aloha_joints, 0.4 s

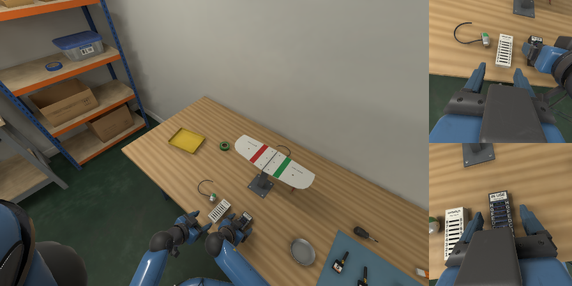R joints -53 -6 91 -46 -84 91, 403 -55 28, 60 -40 -69, -56 -83 0, 82. L joints -5 -32 117 32 -44 -44, 375 108 77, 64 -42 -64, -55 -83 0, 64. Torso joints 748. Base. Camera 108 13 872, 66 11 -74, 16 -99 0
[-0.083, -0.558, 2.044, 0.564, -0.765, -0.767, 0.68, -0.923, -0.101, 1.587, -0.806, -1.471, 1.592, 0.87, 0.748, 0.000, 0.000, 0.000]

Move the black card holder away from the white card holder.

[-0.083, -0.557, 2.044, 0.564, -0.764, -0.767, 0.68, -0.908, -0.098, 1.571, -0.807, -1.452, 1.590, 0.39, 0.748, 0.000, 0.000, 0.000]
